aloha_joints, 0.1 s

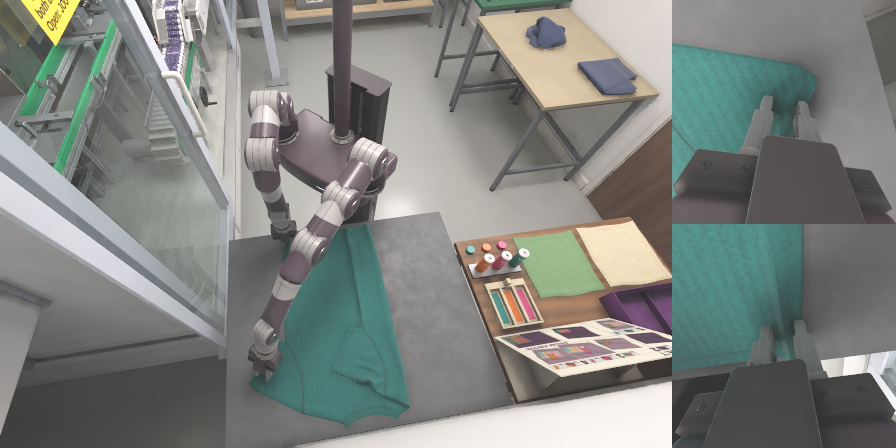R joints -38 49 38 98 0 -6 -9, 288 -12 148, 0 0 -100, 73 -68 0, 25. L joints 4 101 -10 39 -9 25 17, 696 253 153, 42 10 -90, 24 -97 0, 27. Torso joints 853. Base. Camera 652 533 1302, -41 -33 -85, -61 79 -1
[0.077, 1.764, -0.182, 0.686, -0.155, 0.440, 0.291, 0.28, -0.660, 0.864, 0.666, 1.717, 0.006, -0.106, -0.162, 0.26, 0.853, 0.000, 0.000, 0.000]

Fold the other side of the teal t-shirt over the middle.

[0.078, 1.773, -0.183, 0.676, -0.155, 0.447, 0.289, 0.28, -0.664, 0.867, 0.666, 1.714, 0.014, -0.106, -0.167, 0.26, 0.852, 0.000, 0.000, 0.000]
